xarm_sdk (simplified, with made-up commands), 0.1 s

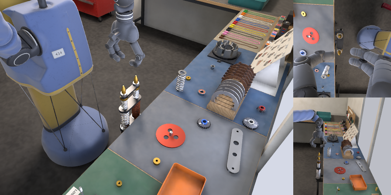R 649 -67 286, -1 0 -100, -100 0 1, 40, tips 0 -32 159, 15 31 160, -15 31 160. Base. Camera 1132 -642 782, -40 61 -68, 82 57 3
arm.set_servo_cartesian([649.1, -67.5, 285.5, 179.6, 0.1, -90.3])
arm.set_gripper_position(224)
arm.move_thumb(0.0, -32.0, 158.8)
arm.move_index(15.2, 30.6, 159.9)
arm.move_middle(-15.2, 30.6, 159.9)
base.move(0.0, 0.0, 0.0)

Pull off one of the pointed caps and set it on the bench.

arm.set_servo_cartesian([648.8, -67.5, 285.6, 179.7, 0.1, -90.3])
arm.set_gripper_position(223)
arm.move_thumb(0.0, -31.6, 158.9)
arm.move_index(15.2, 30.9, 160.0)
arm.move_middle(-15.2, 30.9, 160.0)
base.move(14.6, -10.0, 1.3)
